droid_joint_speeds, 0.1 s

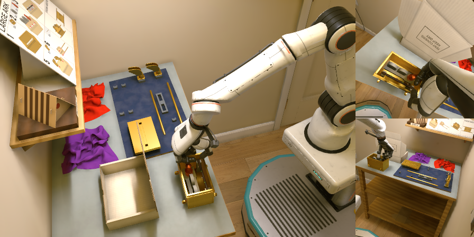R joints 13 13 108 -22 53 -3, 564 -118 95, -38 6 -92, 86 -34 -38, 3, tips 24 49 155, 25 85 157, 9 62 105, -14 57 94, -31 55 84. Torso joints 459. Camera 885 507 1136, -25 -61 -76, -89 44 -6

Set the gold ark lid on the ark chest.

[0.06, -0.16, -0.12, 0.06, 0.25, -0.30, 0.98, 0.000, 0.000, 0.000, 0.000, 0.000, 0.000, 0.000, 0.000, 0.000, 0.000, 0.000, 0.000, 0.000, 0.000, 0.000, 0.000]
